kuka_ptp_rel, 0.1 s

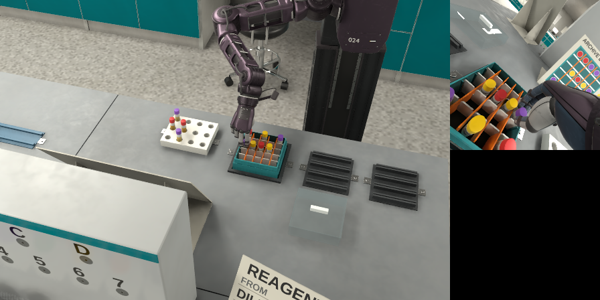R joints 51 78 -62 109 51 -57 50, 483 -364 67, 0 -2 -100, 99 -17 1, 11, tips 13 26 105, 20 51 105, 5 50 105, -8 36 47, -18 35 43. Torso joints 667. Base. Camera 1581 -300 1158, -69 -8 -72, -11 99 -1

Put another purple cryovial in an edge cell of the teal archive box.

PTP_REL {A1 0.00, A2 0.04, A3 0.01, A4 0.06, A5 -0.01, A6 -0.01, A7 0.03}
GRIP(17.6)
SET_thumb({thumb_x -0.2, thumb_y -2.7, thumb_z 0.1})
SET_index({index_x 0.0, index_y 2.3, index_z 0.1})
SET_middle({middle_x 0.7, middle_y 2.1, middle_z 0.2})
